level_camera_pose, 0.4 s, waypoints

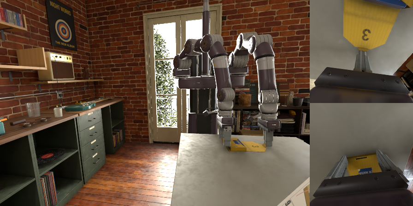R 331 318 736, 0 100 -1, 16 0 99, 87. L 526 332 703, 7 100 -1, 16 0 99, 0. Base. Camera 1211, -1 16 99, 100 4 0
R583579434500600499516500599087 L631583426507600499516500599000 B500500500

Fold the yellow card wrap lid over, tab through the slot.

R583582434500600499516501599087 L628583426507600499515500599000
